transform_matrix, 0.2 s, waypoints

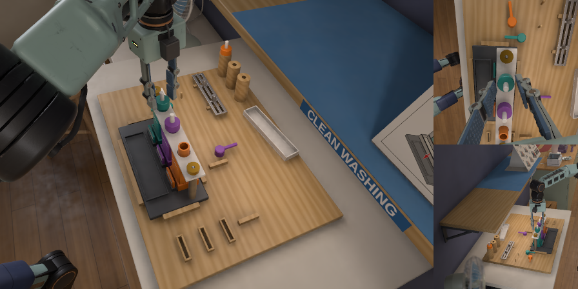R 559 47 172, 1 0 -100, 100 -3 1, 41. Base. Camera 250 -398 671, 48 41 -78, 72 -69 8
matrix: 0.033 0.999 0.006 0.559 0.999 -0.033 0.004 0.047 0.004 0.006 -1.000 0.172; gripper: 0.041
base: 0.000 0.000 0.000

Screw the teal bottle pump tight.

matrix: -0.443 0.897 0.004 0.559 0.897 0.443 0.000 0.047 -0.002 0.003 -1.000 0.172
